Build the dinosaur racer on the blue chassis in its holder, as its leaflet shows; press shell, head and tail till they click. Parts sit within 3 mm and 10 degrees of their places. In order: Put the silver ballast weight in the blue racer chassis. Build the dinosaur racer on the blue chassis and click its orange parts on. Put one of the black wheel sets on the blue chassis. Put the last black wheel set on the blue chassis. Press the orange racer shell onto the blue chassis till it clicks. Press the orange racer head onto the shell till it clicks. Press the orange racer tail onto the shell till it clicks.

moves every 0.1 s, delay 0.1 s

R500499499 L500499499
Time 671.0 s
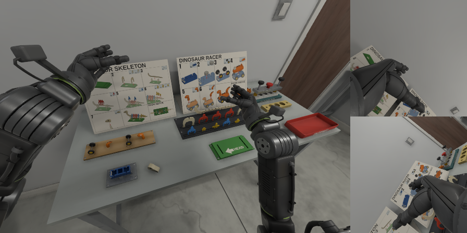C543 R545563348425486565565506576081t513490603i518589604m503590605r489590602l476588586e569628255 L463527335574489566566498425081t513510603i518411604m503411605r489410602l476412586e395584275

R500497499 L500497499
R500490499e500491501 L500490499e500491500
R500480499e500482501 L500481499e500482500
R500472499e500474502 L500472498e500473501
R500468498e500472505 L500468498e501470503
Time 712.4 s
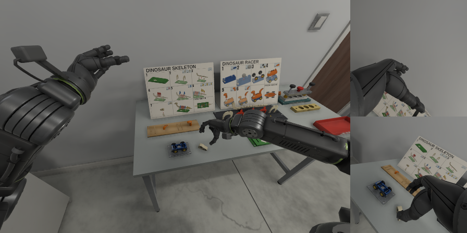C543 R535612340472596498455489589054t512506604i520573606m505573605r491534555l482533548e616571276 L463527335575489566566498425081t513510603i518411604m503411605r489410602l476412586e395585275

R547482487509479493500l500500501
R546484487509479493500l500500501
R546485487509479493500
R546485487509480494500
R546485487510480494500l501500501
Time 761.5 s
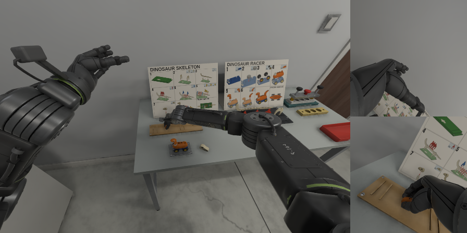C543 R488639380473596497487500599007t512528605i521547606m505547605r492534554l482533549e562576316 L463527335574489566566498425081t513510603i518411604m503411605r489410602l476412586e395585274

R503475495t501509498m499496498r500500498
R507472490t502509498r500500498l500500498
R514470482r500500498l500500498
R521469474t503511497r500500498
R530472467t503512496i498493497r500500498l500501498
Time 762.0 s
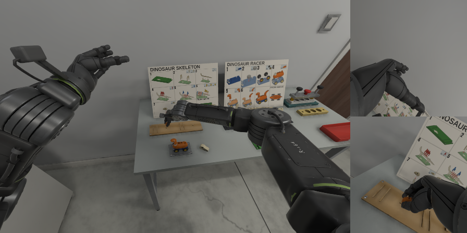C543 R489629377473596497487499599006t512528605i521547606m505547605r492534551l482533546e568572315 L463527335575489566566498425081t513510603i518411604m503411605r489410602l476412586e395584274

R537477462t503513496i498492497m500496498r500501498e547486485
R541484460e550486480
R542489459t502512496r500501499l500501499e547490477
R536495458r500501499e541496476
R528502457e534501477
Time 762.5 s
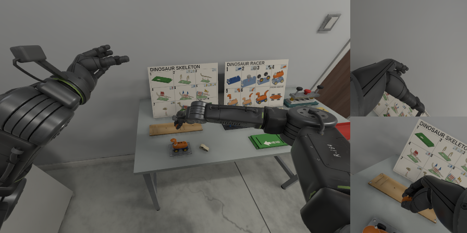C543 R504620362473596498487499599006t513528605i521547606m505547605r492535548l482534544e588566308 L463527335575489566566498425081t513510603i518411604m503411605r489410602l476412586e395585274

R517507461e523503483
R509509469e513504489
R503507481
R501504491t502510497r499501499
Rt502508498m500497499
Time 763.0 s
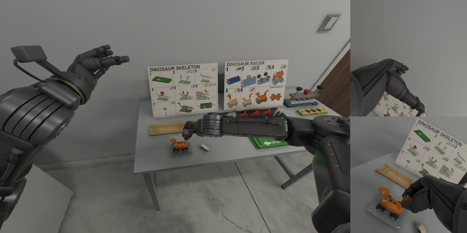C543 R512622348473596497487499599006t513529605i521547606m505547605r492535548l482535543e598567301 L463527335575489566566498425081t513510603i518411604m503411605r489410602l476412586e395585274

hold
Ri498492497r500500501
hold
hold
hold
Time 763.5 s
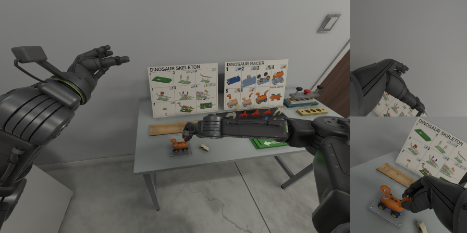C543 R512623347473596497487500599006t513528605i521547606m505547605r491536548l482535543e598567301 L463527335574489566566498425081t513510603i518411604m503411605r489410602l476412586e395585274

hold
R500500498501500503500
R500501498502500506500
R501502498503500508500
R501503499503500509500
R500505499502500507500
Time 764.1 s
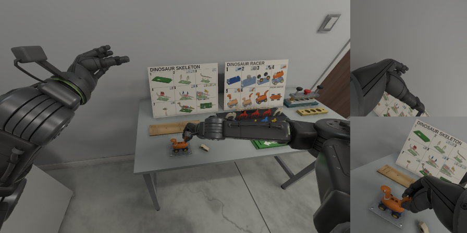C543 R512623347468595498487497599006t513528605i521546606m505547605r491536548l482535543e599568299 L463527335575489566566498425081t513510603i518411604m503411605r489410602l476412586e395585274

R500507499
R500508499501500502500
R500508499
hold
hold
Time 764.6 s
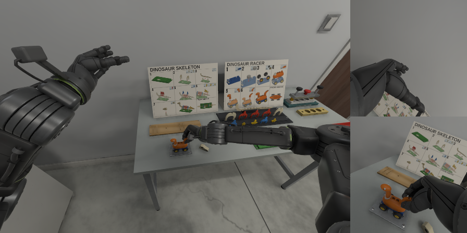C543 R512626347462592500487494599006t513528605i521546606m505547605r491536548l482535543e601571297 L463527335574489566566498425081t513510603i518411604m503411605r489410602l476412586e395585274

R500500499
hold
hold
R500502499t503514496i497491497m500496498
R500504499t503515495r500500499
R499505499i497490496m500495497
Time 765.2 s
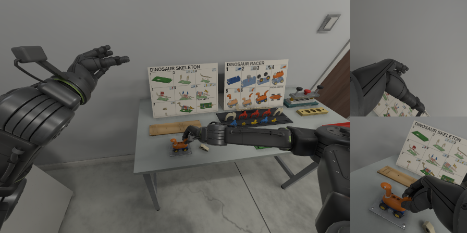C543 R512627347462592501487494599006t513528605i521547606m505547605r491536548l482535543e601571297 L463527335574489566566498425081t513510603i518411604m503411605r489410602l476412586e395585274

R500505499t503515495
R499506499t503517494i497488495m500494497
R500506499t503519493i497487495
Rt503520492
hold
R499502499i496486494m499493497
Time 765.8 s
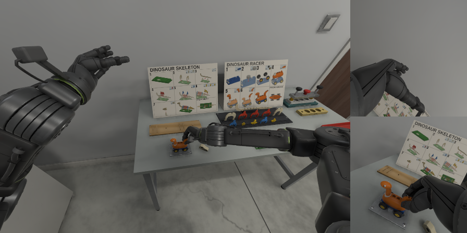C543 R512628347461592501487494599006t514529605i521547606m506547605r491536547l482535543e601572297 L463527335574489566566498425081t513510603i518411604m503411605r489410602l476412586e395585275

R499500499
R499497499
R499496499
R499495499
Rt502514496i497490496m499495498
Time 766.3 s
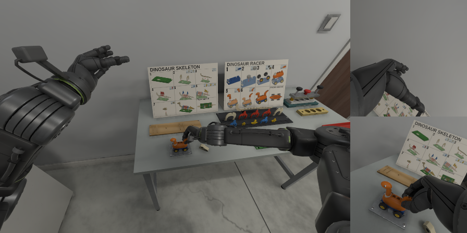C543 R512627347462592501487494599005t513529604i521546606m506547605r491536547l482535543e601572297 L463527335574489566566498425081t513510603i518411604m503411605r489410602l476412586e395585274

hold
hold
Rt503514495
R500499499
hold
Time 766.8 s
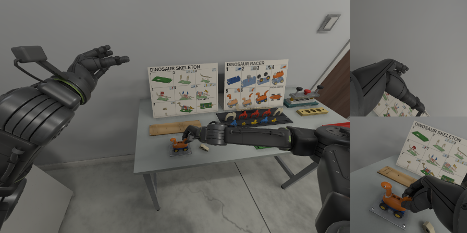C543 R511627347462592501487494599005t513529605i521546606m505546605r491536547l482535543e601572297 L463527335574489566566498425081t513510603i518411604m503411605r489410602l476412586e395585274

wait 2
R500501499t501507498i498495498m500498499
R500503499t499500500i500499500m500499500
R500503499t500499500i500501500m500501500
Rt500499500i500501500m500502500
Rt501499500i500502500m500503500
